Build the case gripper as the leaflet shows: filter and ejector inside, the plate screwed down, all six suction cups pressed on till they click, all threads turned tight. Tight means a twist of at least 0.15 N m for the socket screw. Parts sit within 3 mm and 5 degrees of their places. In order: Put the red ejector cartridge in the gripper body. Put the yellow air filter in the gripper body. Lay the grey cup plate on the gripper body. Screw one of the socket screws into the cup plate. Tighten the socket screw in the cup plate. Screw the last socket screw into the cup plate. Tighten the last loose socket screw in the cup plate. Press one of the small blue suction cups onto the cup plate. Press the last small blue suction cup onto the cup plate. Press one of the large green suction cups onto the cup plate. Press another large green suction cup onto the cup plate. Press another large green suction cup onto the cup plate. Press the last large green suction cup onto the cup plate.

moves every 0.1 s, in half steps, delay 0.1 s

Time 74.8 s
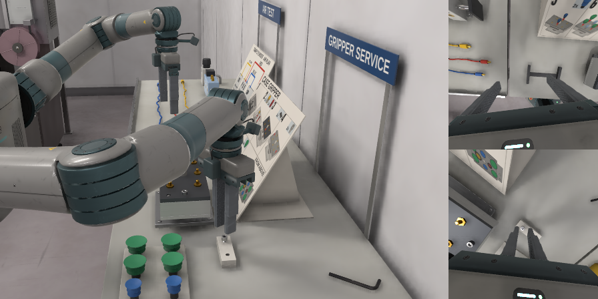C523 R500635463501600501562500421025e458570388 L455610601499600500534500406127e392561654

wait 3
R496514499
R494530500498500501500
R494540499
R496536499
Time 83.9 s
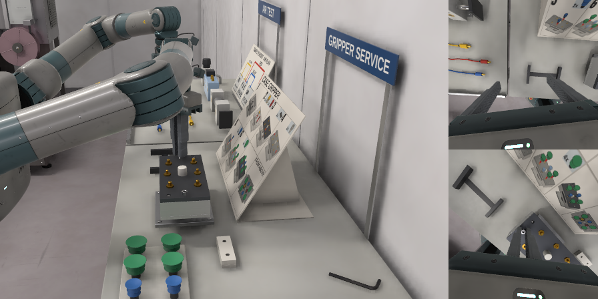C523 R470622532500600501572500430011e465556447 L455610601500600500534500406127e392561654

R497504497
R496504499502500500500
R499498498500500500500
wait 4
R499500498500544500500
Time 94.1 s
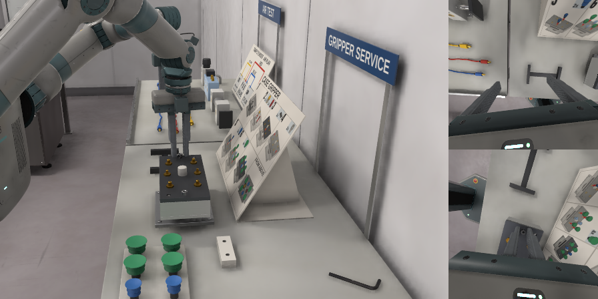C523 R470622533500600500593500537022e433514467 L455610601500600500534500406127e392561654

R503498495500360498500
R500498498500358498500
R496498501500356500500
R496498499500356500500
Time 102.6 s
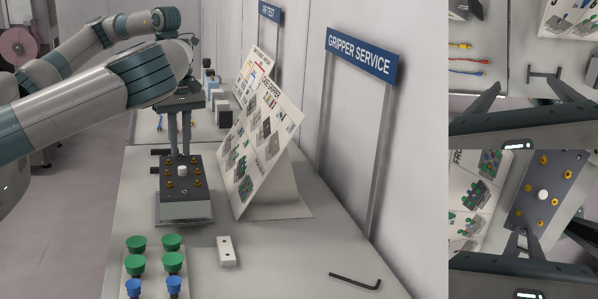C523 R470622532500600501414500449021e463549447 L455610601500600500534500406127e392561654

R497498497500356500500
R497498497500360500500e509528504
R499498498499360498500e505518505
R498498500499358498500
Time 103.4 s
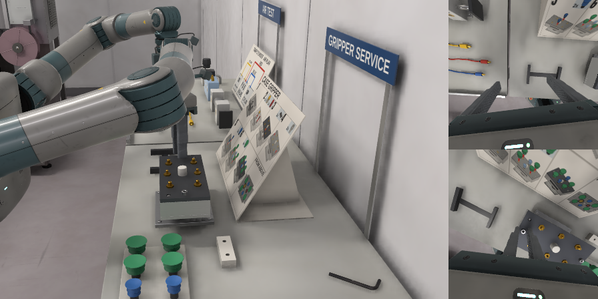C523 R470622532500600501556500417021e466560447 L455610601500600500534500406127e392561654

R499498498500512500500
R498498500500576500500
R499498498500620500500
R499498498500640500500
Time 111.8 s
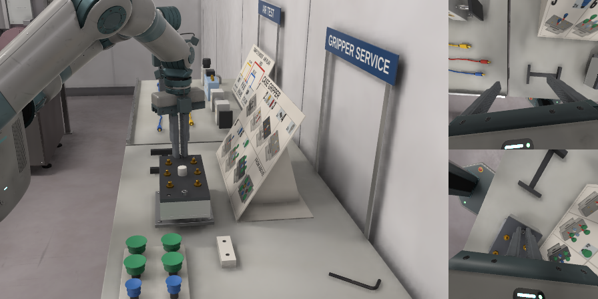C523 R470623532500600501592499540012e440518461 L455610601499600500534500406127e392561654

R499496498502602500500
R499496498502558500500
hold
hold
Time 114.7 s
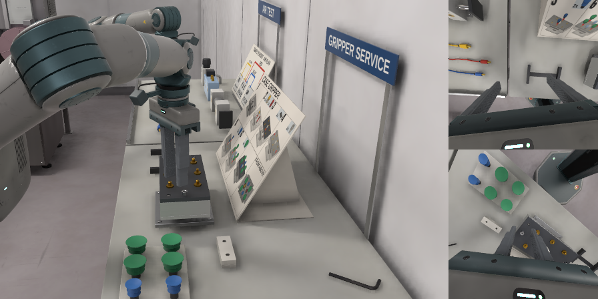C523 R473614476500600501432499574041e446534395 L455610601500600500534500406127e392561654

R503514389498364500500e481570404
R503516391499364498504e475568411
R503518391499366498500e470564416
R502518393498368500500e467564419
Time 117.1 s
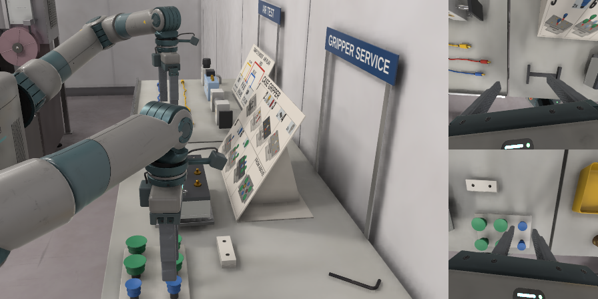C523 R476630421500600500504500400049e427569352 L455610601499600500534500406127e392561654

R498502500500500500495
R501520502
R505542505502500499500
R507554506
R503552503
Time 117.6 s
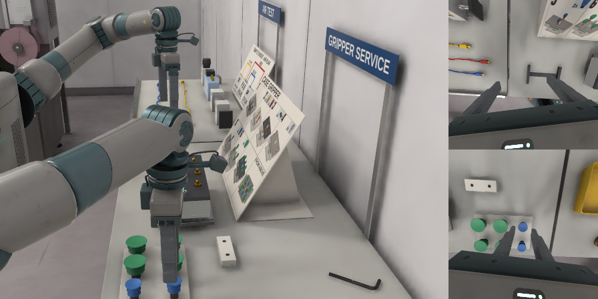C523 R476632421500600500504500400044e427570352 L455610601500600500534500406127e392561654

R500536500
hold
hold
hold
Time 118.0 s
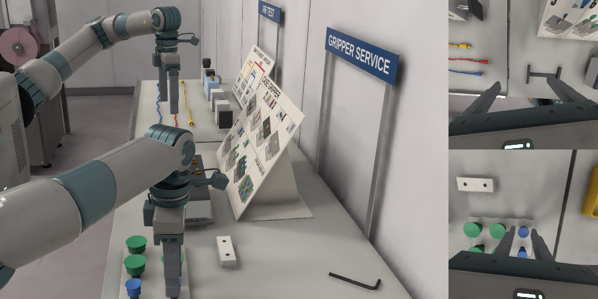C523 R477640422500600501504501400044e428573352 L455610601499600500534500406127e392561654

hold
R498498500500500500460
R498498500500500500460
R498498500500500500471
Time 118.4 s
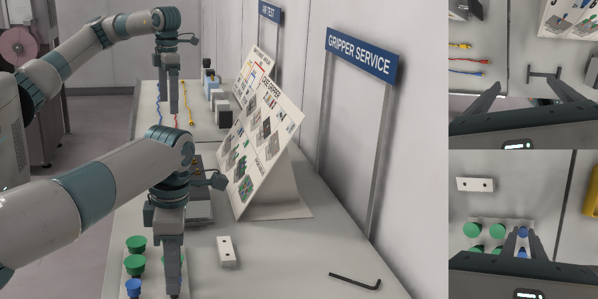C523 R477640422500600501504501400029e428573352 L455610601499600500534500406127e392561654

hold
R498482500
R498456500
R498424508e505462514
R494400525500498500500
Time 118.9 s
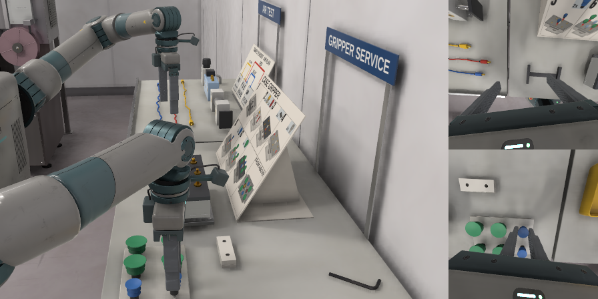C523 R477638422500600501504501400028e427572352 L455610601499600500534500406127e392561654

R489398553498496500500
R485410585
R483428609500494502500e560442573
R481440623e565442585
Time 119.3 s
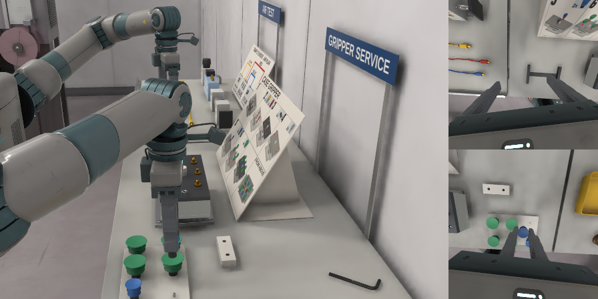C523 R476622429501600500505500400028e431564357 L455610601500600500534500406127e392561654

R480444627502496500500e562442590
R478446627500496500500e558442595
R478452628
R477460630502494500500
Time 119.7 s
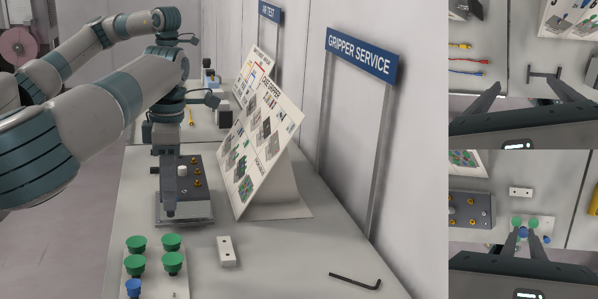C523 R473613449500600500507500400028e441554371 L455610601499600500534501406127e392561654

R478472635
R478484635502494500500e550464614
R478494637
R478498637500496498500
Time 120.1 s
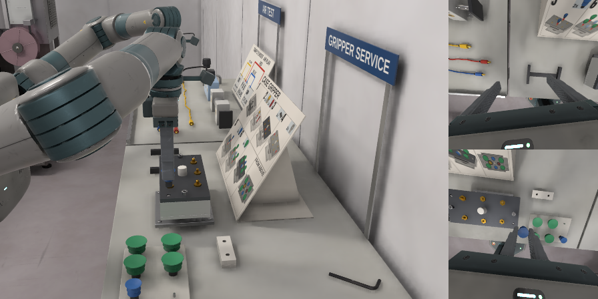C523 R470608471500600500510500401028e450547389 L455610601499600500534500406127e392561654

R478500637502496499500
R478502635502496499500e532484626
R481510617
R484524587
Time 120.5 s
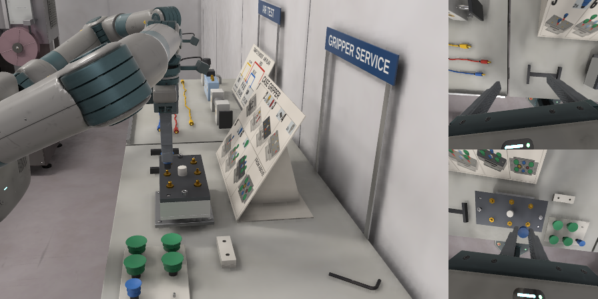C523 R466608496500600500513500401028e456543409 L455610601499600500534500406127e392561654

R489528551502498500500
R494522523
hold
R498502500
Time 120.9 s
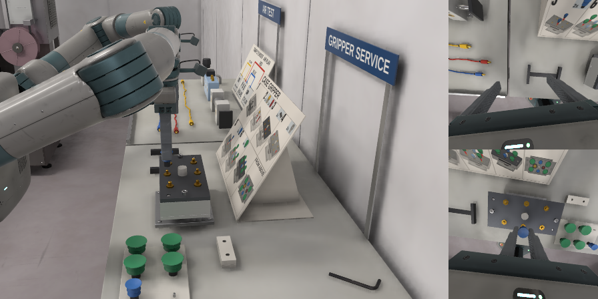C523 R465612505500600500514500401028e459543420 L455610601499600500534500406127e392561654

R496498499500500498500
hold
R499498498
hold
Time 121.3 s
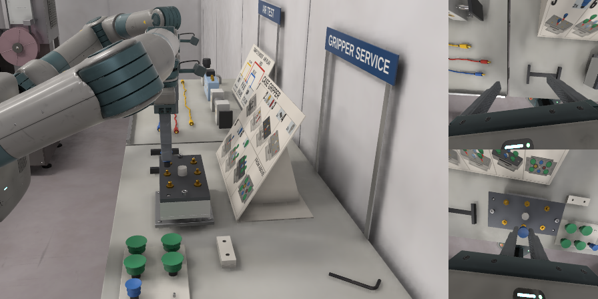C523 R465612506500600500514500401028e459543420 L455610601500600500534500406127e392561654

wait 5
R497498497
hold
hold
hold
hold
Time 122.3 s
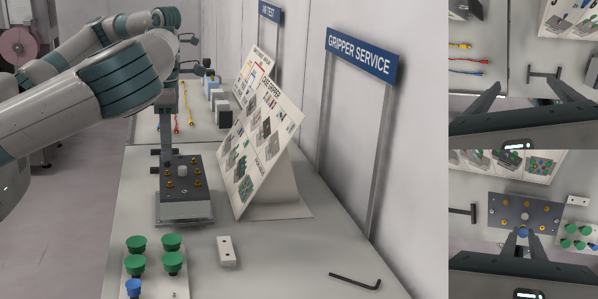C523 R465612505500600500514500401028e459543420 L455610601499600500534500406127e392561654

hold
R497504497
R497508497
R497514497500500502500
R497516497
R497520497
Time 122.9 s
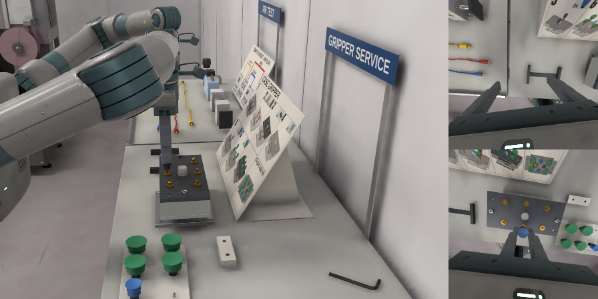C523 R465613505500600500514500401028e460544420 L455610601500600500534500406127e392561654

R497522497
R499522498
R499522498
R499520498
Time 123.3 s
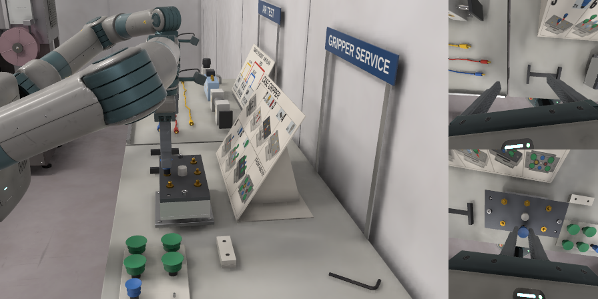C523 R464616505500600500514500401028e460546420 L455610601500600500534500406127e392561654

R499526498
hold
hold
R499518498
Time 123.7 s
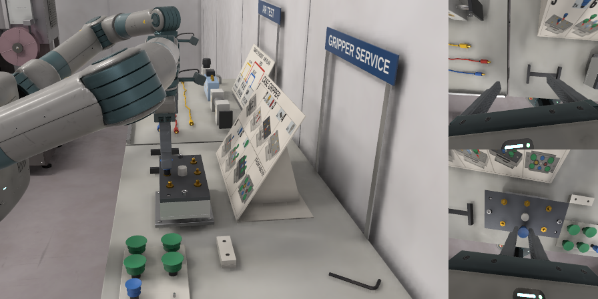C523 R465617505500600500514500401028e461546420 L455610601500600500534500406127e392561654

R497510497e500500500
R497500497
R497492497
R497490497
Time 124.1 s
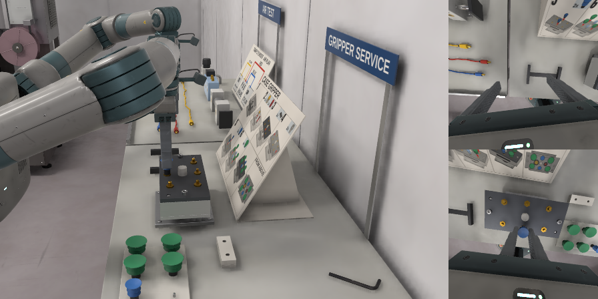C523 R465617505500600500514500401028e460546420 L455610601499600500534500406127e392561654

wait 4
R497498497
hold
hold
hold
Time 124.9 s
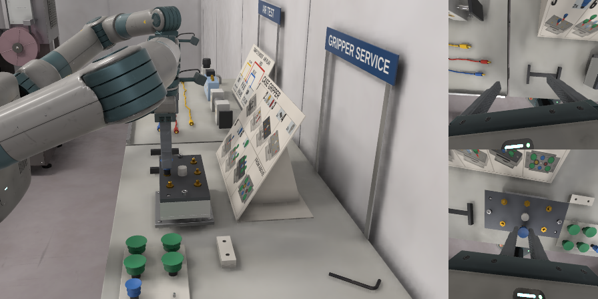C523 R465617505500600500514500401028e460545420 L455610601499600500534500406127e392561654

hold
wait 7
R499498498500500500514
hold
hold
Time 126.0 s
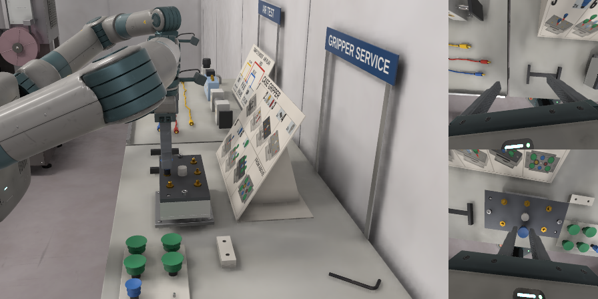C523 R465617505500600500514500401042e460546420 L455610601499600500534500406127e392561654

hold
R499496498
R497476497
R496454493
R493452461
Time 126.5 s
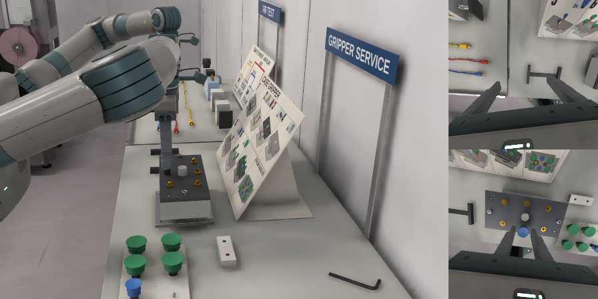C523 R465615505500600500514500401042e460545420 L455610601499600500534500406127e392561654

R491466421500504500500
R490484386e472500392
R490492368500506500500e465506376
R489496363500506500500e458512372
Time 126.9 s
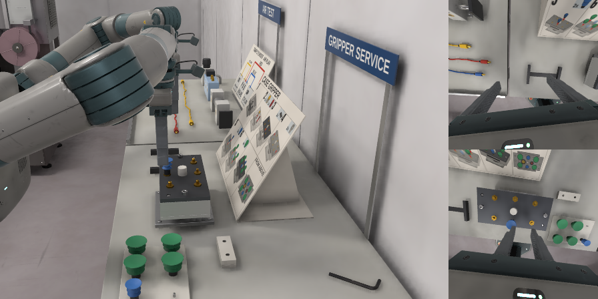C523 R464610493500600500512500401042e457543411 L455610601499600500534500406127e392561654

R487498363500506500500e454520373
R487504365500506500500e451528376
R487512365500506500500e446534379
R489522365498506501500e443542381
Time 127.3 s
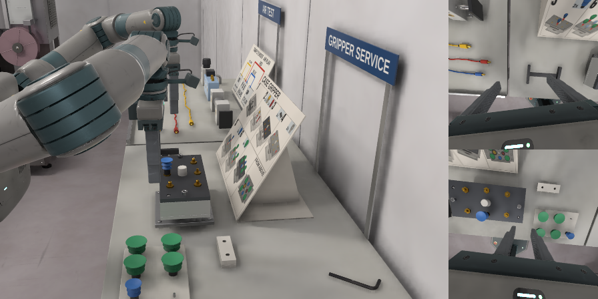C523 R462610471500600501509501400042e449546389 L455610601500600500534500406127e392561654

R488532367498506501500e440548388
R488538369498506501500e435552391
R488542369500506500500e426556393
R488542369500506500500
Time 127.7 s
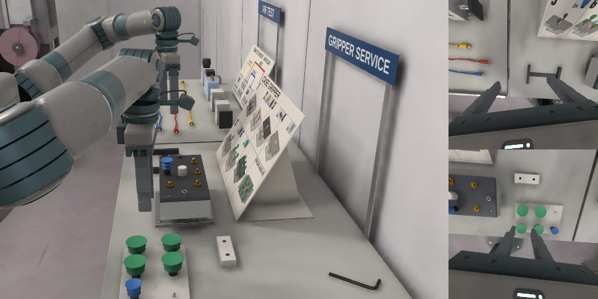C523 R461615450500600501505501400042e439553370 L455610601499600500534500406127e392561654

R488542369498506500500
R489546373498506501500
R489552380498506501500
R492556409e436552443
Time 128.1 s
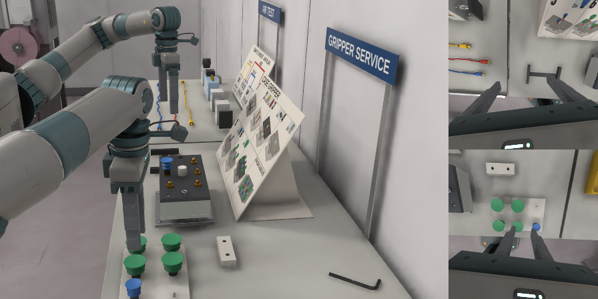C523 R459623429500600501502501400042e426563353 L455610601500600500534500406127e392561654

R492558442e459538465
R496542474
hold
hold
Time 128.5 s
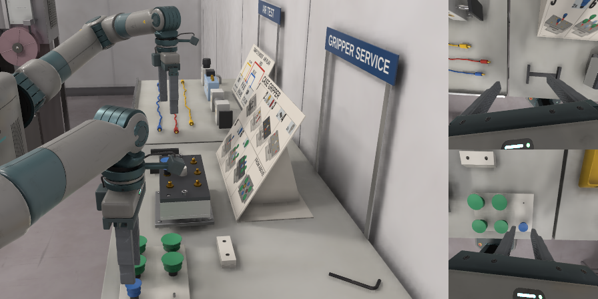C523 R458631419499600501501501400042e417571345 L455610601500600500534500406127e392561654

R498500500
hold
hold
R500516500500502498500
R502534500
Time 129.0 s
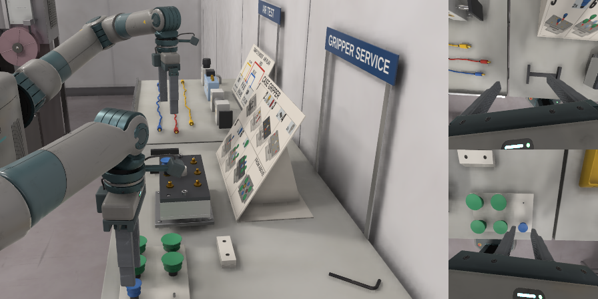C523 R458632419499600500501500400042e417571345 L455610601499600500534500406127e392561654

R502544500500500498500
R502542500
R500528500
hold
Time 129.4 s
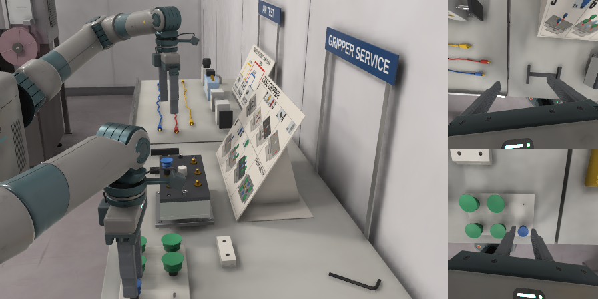C523 R459638419500600500500500400042e417574345 L455610601499600500534500406127e392561654

hold
hold
R498498501500500500460
R498498501500500500460
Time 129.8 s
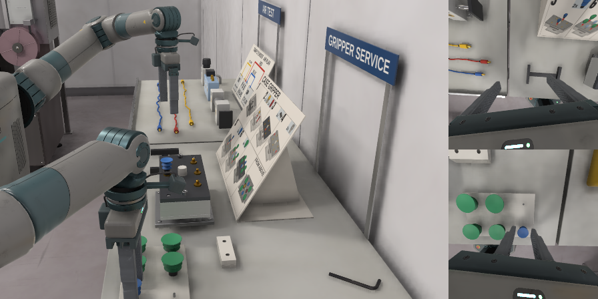C523 R459640419500600500501500400042e417574345 L455610601500600500534500406127e392561654

R498498500500500500467
R498498500
R498494500
R498468500
R498438501
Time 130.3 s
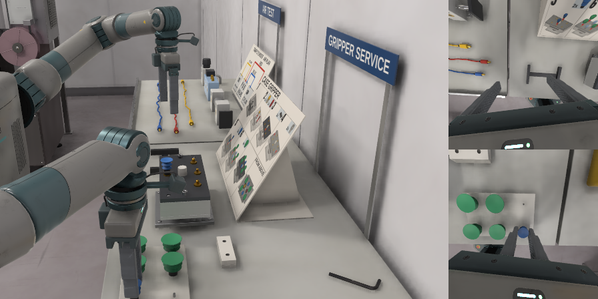C523 R459639419500600500501500400028e417574345 L455610601499600500534500406127e392561654

R502408517500498500500e514454518
R507394537500496500500e532440535
R517398570e560428558
R525412597500494500500e577428577
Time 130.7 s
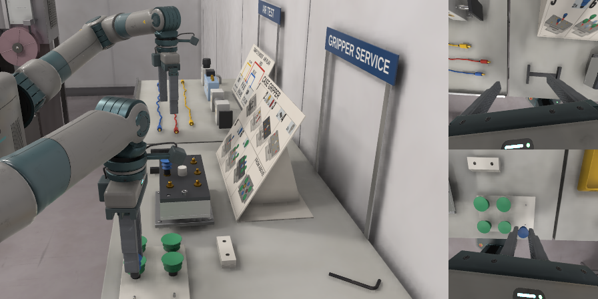C523 R460625422501600501502501400028e419569347 L455610601500600500534501406127e392561654

R528426616
R531434623500494500500
R530436625500494500500
R531436623e575440610
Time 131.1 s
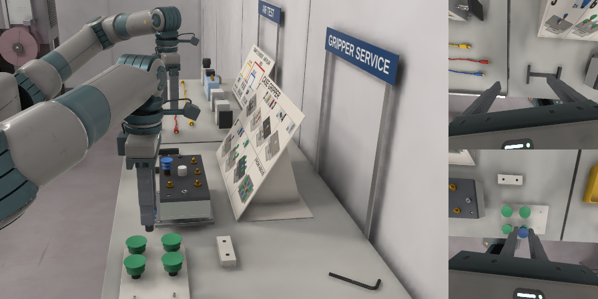C523 R464614438500600500504500400028e432557360 L455610601499600500534501406127e392561654

R532442626500494498500e568442614
R534450628e563448617
R535466632502494499500e564462623
R536480635e561474627
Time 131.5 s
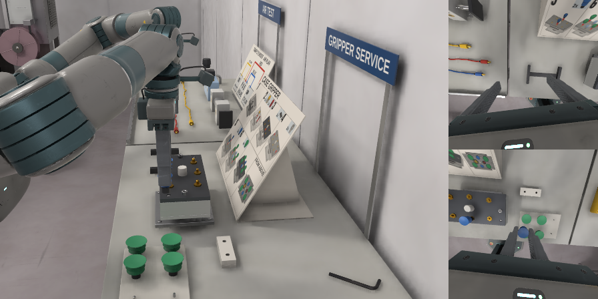C523 R471604461500600499508499400028e444547379 L455610601500600500534501406127e392561654

R536492637502494499500e558482630
R536498637e554490631
R536500637500494498500e547494633
R534504634e540500634
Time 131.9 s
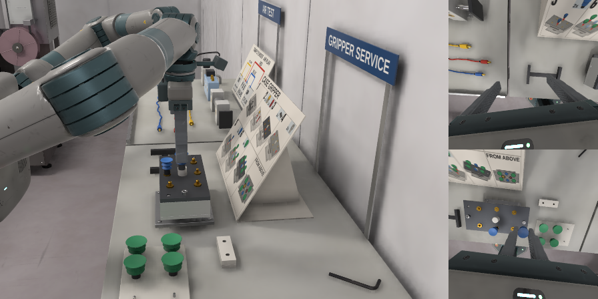C523 R477602484500600500510500401028e453543400 L455610601499600500534500406127e392561654

R533516624502494499500e535508624
R529528606
R521544571
R511552538
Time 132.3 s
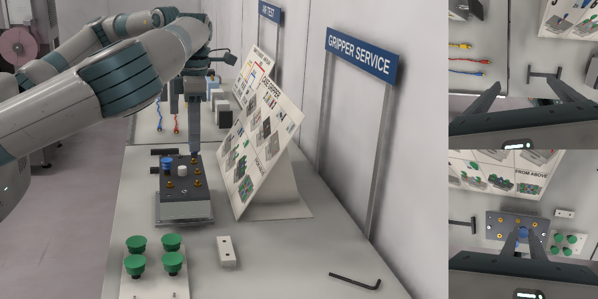C523 R482604502500600500513500401028e459543421 L455610601500600500534500406127e392561654

R503540513
R500522502
R498506500
hold
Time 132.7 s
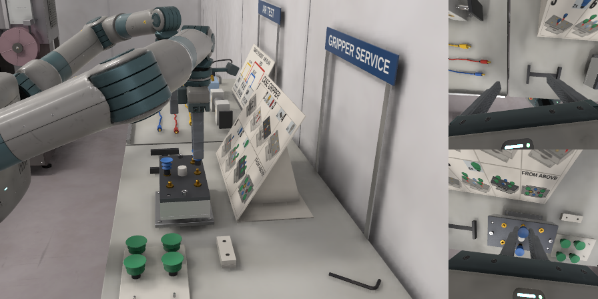C523 R483611508500600500513500401028e462547425 L455610601499600500534500406127e392561654

hold
hold
R497504495498498500500
R495510495
R495516497
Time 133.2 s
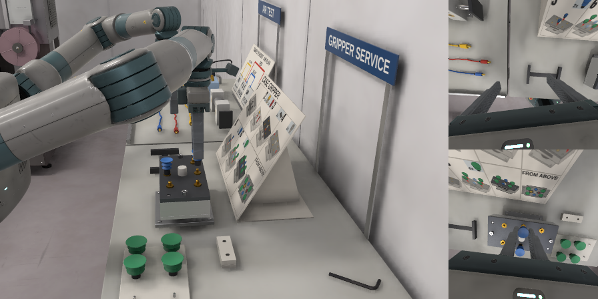C523 R483612508500600500513500401028e462547425 L455610601499600500534500406127e392561654

R497518497
R499520498
R499520498
R499524498500500502500
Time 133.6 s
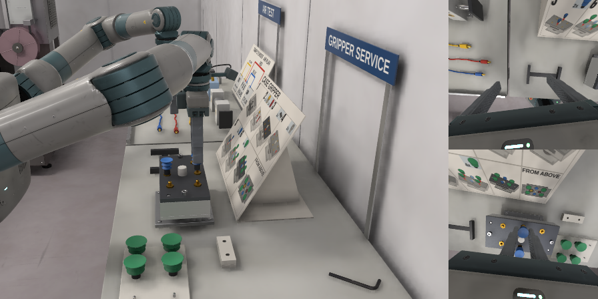C523 R483614508501600500514499401028e462549425 L455610601499600500534500406127e392561654

R499524498
R499522498
R499526498
hold
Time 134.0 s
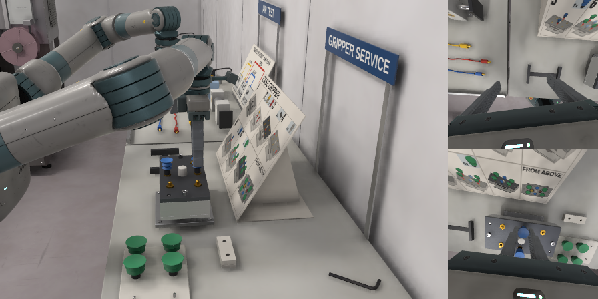C523 R483617508500600500514500401028e463550425 L455610601500600500534500406127e392561654

hold
R497518495
R497512495
R497502495
R497492497
